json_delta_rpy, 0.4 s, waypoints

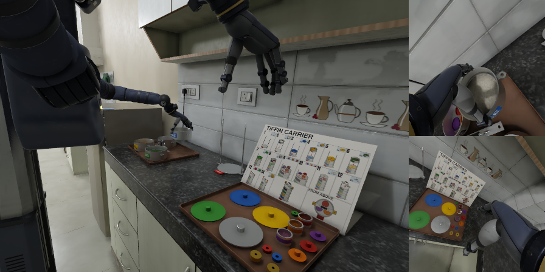R 408 -373 428, 0 0 -100, 100 0 0, 96, tips 15 -12 123, 21 106 124, 4 106 125, -13 107 122, -28 104 102. L 570 458 149, 4 1 -100, -98 -18 -4, 96, tips 16 23 117, 22 -117 117, 4 -116 120, -13 -114 118, -28 -108 100. Base. Camera 131 -731 426, 44 87 -23, 90 -44 4

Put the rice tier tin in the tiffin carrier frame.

{"right": {"position": {"x": 0.4, "y": 0.1, "z": -0.2}}, "left": {"position": {"x": 21.8, "y": -46.5, "z": 86.3}, "rotation": {"roll": 0.0, "pitch": 0.0, "yaw": 0.5}, "thumb": {"thumb_x": -3.7, "thumb_y": -14.8, "thumb_z": 4.6}, "index": {"index_x": -2.0, "index_y": 22.0, "index_z": 7.0}, "middle": {"middle_x": 0.6, "middle_y": 14.2, "middle_z": 2.7}, "ring": {"ring_x": 0.9, "ring_y": 5.0, "ring_z": 1.7}, "little": {"little_x": 0.0, "little_y": 0.0, "little_z": 0.3}}}
